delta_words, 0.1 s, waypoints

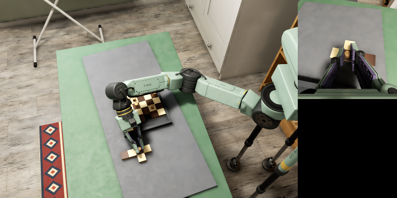R -51 1109 508, 33 71 -62, -88 0 -47, 15. Base. Camera 1163, -1 83 55, 100 1 0

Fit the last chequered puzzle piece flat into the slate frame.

R right 1 up 33 away 1 tipaway 0 close 15 B500500500
